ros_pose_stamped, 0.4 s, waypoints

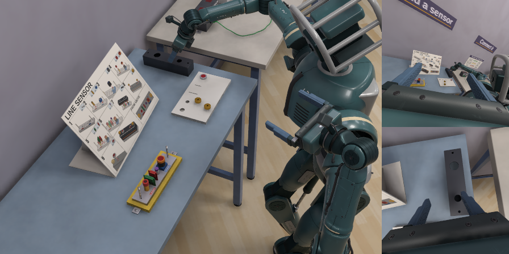R 501 -537 116, 40 -20 -90, -41 -91 2, 74. L 238 267 531, 59 -80 -7, -78 -59 20, 110. Base. Camera 493 1111 1388, -1 -69 -72, -100 8 -6
right_pose: {position: {x: 0.5012, y: -0.5373, z: 0.1159}, orientation: {x: 0.953, y: -0.201, z: 0.221, w: 0.057}}
right_gripper: {position: 0.0736}
left_pose: {position: {x: 0.2376, y: 0.2670, z: 0.5314}, orientation: {x: 0.683, y: -0.262, z: 0.573, w: 0.369}}
left_gripper: {position: 0.1100}
base: {forward: 0.0000, left: 0.0000, turn_left: 0.000}

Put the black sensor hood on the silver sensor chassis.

right_pose: {position: {x: 0.5030, y: -0.5843, z: 0.0915}, orientation: {x: 0.940, y: -0.250, z: 0.224, w: 0.066}}
left_pose: {position: {x: 0.2377, y: 0.2669, z: 0.5313}, orientation: {x: 0.683, y: -0.262, z: 0.573, w: 0.369}}
base: {forward: -0.0001, left: 0.0000, turn_left: 0.000}
